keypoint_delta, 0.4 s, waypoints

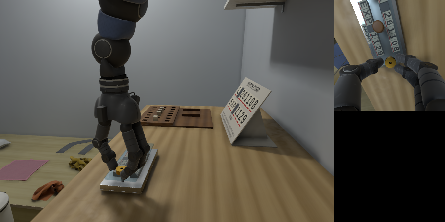R -113 258 448, 0 100 0, 88 0 -48, 26, tips 0 -25 176, 15 24 178, -15 24 178. Base. Camera 1122, 0 27 96, 100 1 0

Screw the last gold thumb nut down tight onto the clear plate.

R500500500518500490480500510t500505500i500494500m500495500 B500500500
